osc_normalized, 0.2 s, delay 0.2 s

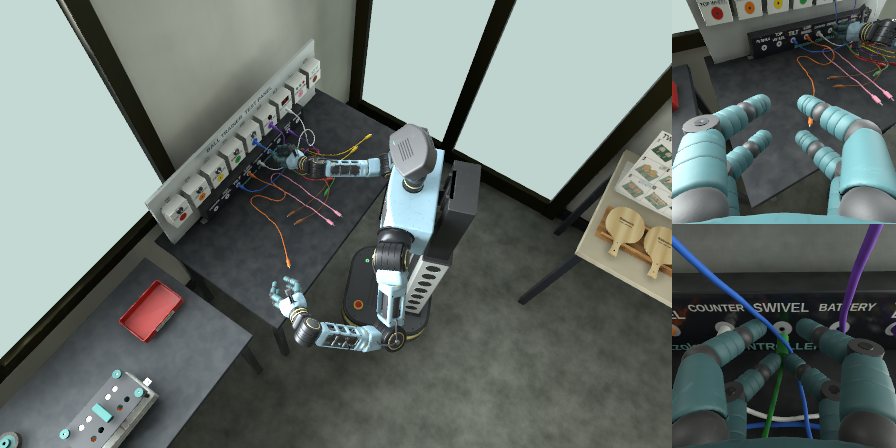R 613 -278 67, 89 -35 -30, -36 -93 0, 24, tips 19 -22 131, 19 18 131, -19 7 132, -19 -10 133. L 402 359 254, 59 -69 -42, -76 -65 0, 22, tips 19 19 131, 19 -19 131, -19 -19 131, -19 19 131. Base. Camera 154 834 1731, 8 -45 -89, -98 -22 3

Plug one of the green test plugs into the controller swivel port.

[0.018, -0.010, -0.001, 0.000, 0.000, 0.000, 0.57, 0.000, 0.000, 0.000, 0.000, 0.000, 0.000, 0.000, 0.000, 0.000, 0.000, 0.000, 0.000, 0.000, 0.000, 0.000, 0.000, 0.000, 0.000, 0.60, 0.000, 0.000, 0.000, 0.000, 0.000, 0.000, 0.000, 0.000, 0.000, 0.000, 0.000, 0.000, 0.000, 0.000, 0.000]
